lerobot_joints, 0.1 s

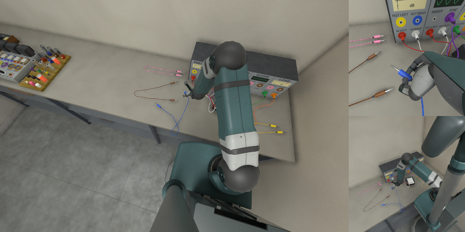R joints -24 55 112 -19 71, 538 252 940, 0 62 -78, 79 -47 -38, 3, tips 18 34 106, 18 58 108, 7 45 62. Torso joints 827. Base. Camera -2 189 1756, 40 11 -91, 26 -96 0
{"j1.pos": -23.9, "j2.pos": 54.7, "j3.pos": 112.4, "j4.pos": -18.8, "j5.pos": 71.2, "grip.pos": 3, "thumb_x.pos": 18.0, "thumb_y.pos": 33.7, "thumb_z.pos": 105.7, "index_x.pos": 18.3, "index_y.pos": 58.4, "index_z.pos": 107.7, "middle_x.pos": 6.8, "middle_y.pos": 44.7, "middle_z.pos": 62.4, "t1.pos": 827.1, "forward.pos": 0.0, "left.pos": 0.0, "turn_left.pos": 0.0}

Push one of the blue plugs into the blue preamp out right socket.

{"j1.pos": -21.3, "j2.pos": 54.3, "j3.pos": 109.5, "j4.pos": -13.7, "j5.pos": 77.9, "grip.pos": 0, "thumb_x.pos": 18.6, "thumb_y.pos": 38.4, "thumb_z.pos": 102.9, "index_x.pos": 19.3, "index_y.pos": 50.4, "index_z.pos": 103.7, "middle_x.pos": 6.8, "middle_y.pos": 44.8, "middle_z.pos": 62.3, "t1.pos": 827.1, "forward.pos": 0.0, "left.pos": 0.0, "turn_left.pos": 0.0}
